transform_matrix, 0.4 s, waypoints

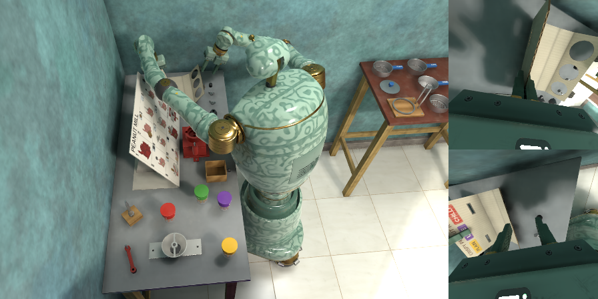R 584 -64 88, 21 37 -90, -43 -79 -43, 49. L 672 155 93, -13 -22 -97, -47 -85 25, 2. Base. Camera -483 738 1259, 44 -38 -81, -64 -77 1
right matrix: 0.876 -0.434 0.213 0.584 -0.483 -0.793 0.371 -0.064 0.008 -0.428 -0.904 0.088; gripper: 0.049
left matrix: 0.873 -0.470 -0.128 0.672 -0.487 -0.845 -0.219 0.155 -0.005 0.253 -0.967 0.093; gripper: 0.002
base: 0.000 0.000 0.000

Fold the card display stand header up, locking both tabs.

right matrix: 0.882 -0.383 0.275 0.594 -0.472 -0.717 0.512 -0.056 0.001 -0.582 -0.813 0.039
left matrix: 0.878 -0.462 -0.121 0.676 -0.478 -0.852 -0.213 0.159 -0.004 0.244 -0.970 0.092; gripper: 0.003
